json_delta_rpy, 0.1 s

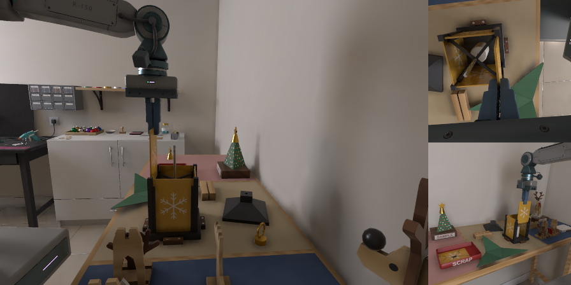R 437 157 249, 0 -1 -100, -99 -11 0, 2. Camera 579 -365 327, 0 98 -20, 100 0 3

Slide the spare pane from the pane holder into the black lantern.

{"arm": {"position": {"x": 0.0, "y": 0.1, "z": -1.3}, "grip": 0.00}}
